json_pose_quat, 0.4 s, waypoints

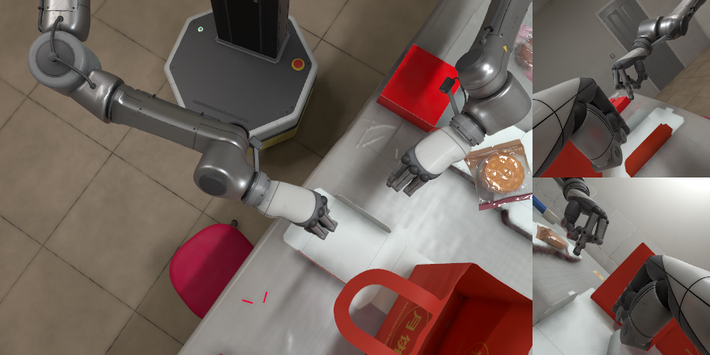R 532 436 118, 12 59 -79, -4 80 59, 0, tips 22 47 87, 19 49 134, 6 47 80, -11 43 72. L 410 532 125, 47 -20 -86, -73 46 -50, 0, tips 23 -48 87, 18 -52 135, 6 -47 81, -11 -43 71. Camera 664 371 976, -20 -8 -98, -37 93 0
{"right": {"position": [0.532, 0.436, 0.118], "rotation": [0.064, -0.002, 0.947, 0.314], "gripper": 0.000, "thumb": [0.022, 0.047, 0.087], "index": [0.019, 0.049, 0.134], "middle": [0.006, 0.047, 0.080], "ring": [-0.011, 0.043, 0.072]}, "left": {"position": [0.410, 0.532, 0.125], "rotation": [0.159, -0.477, 0.839, -0.209], "gripper": 0.000, "thumb": [0.023, -0.048, 0.087], "index": [0.018, -0.052, 0.135], "middle": [0.006, -0.047, 0.081], "ring": [-0.011, -0.043, 0.071]}}

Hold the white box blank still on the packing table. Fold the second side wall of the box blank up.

{"done": true}
